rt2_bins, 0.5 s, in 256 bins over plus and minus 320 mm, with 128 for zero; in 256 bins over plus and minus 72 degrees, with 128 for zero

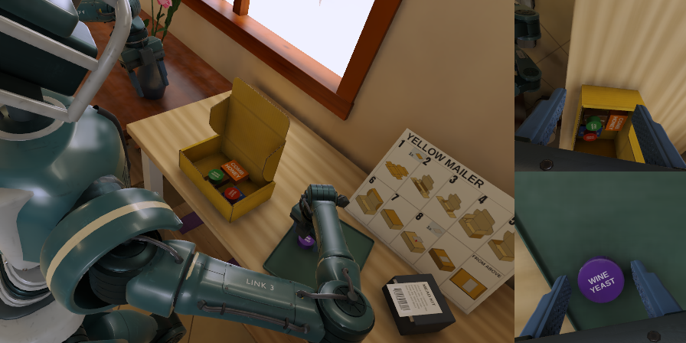R 510 -282 27, 20 -1 -98, 1 -100 1, 64. L 373 275 214, 16 -26 -95, 99 0 17, 70. Base. Camera -23 -463 773, 56 42 -71, 73 -66 18

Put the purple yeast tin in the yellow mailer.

0 128 128 126 128 128 128 182 128 128 128 128 128 128 93 128 128 128
